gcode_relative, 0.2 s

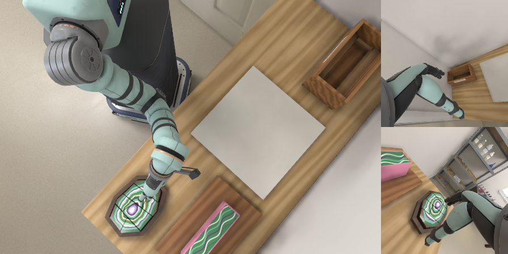R 264 -490 170, 0 -1 -100, -46 -89 0, 81, tips 13 -10 103, 18 89 104, 3 90 105. L 478 16 499, 0 0 -100, -100 0 0, 81, tips 13 10 103, 18 -89 104, 3 -90 105. Base. Camera 356 -422 1041, -4 14 -99, 98 21 -1

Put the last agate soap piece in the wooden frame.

T1 G91 G1 X2.8 Y6.6 Z2.4
T2 G91 G1 X-0.4 Y-0.1 Z0.1
